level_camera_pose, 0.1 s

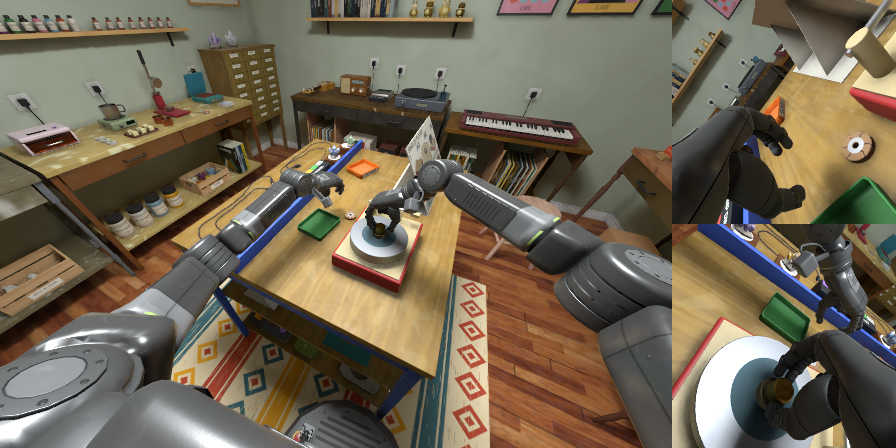R 128 444 466, 0 100 -1, -82 0 58, 30, tips 16 25 124, 24 69 125, 6 70 126, -10 41 59, -22 41 54. L -11 489 681, 11 91 39, -68 36 -64, 43, tips 15 -18 124, 24 -76 126, 6 -76 125, -10 -40 66, -21 -40 59. Base. Camera 576, 0 68 73, 100 0 0
R532611367500600499418500558030t500500500i500500500m500500500r500500500l500500500 L497622420511591539432536436043t500500500i500500500m500500500r500500500l500500500 B500500500

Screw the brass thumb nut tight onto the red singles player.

R532611367500600500404500528026t499501500i500497500m500496499r500500507l501498506 Ll500500499
